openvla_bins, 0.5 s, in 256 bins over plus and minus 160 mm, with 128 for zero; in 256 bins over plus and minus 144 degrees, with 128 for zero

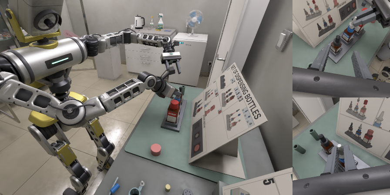R 153 -23 716, 73 22 65, 50 49 -72, 12. L 161 -146 829, 16 93 -34, -98 11 -17, 49. Camera 525, 0 -83 -56

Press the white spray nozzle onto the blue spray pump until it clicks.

128 118 121 128 128 128 0 128 128 128 128 128 128 113
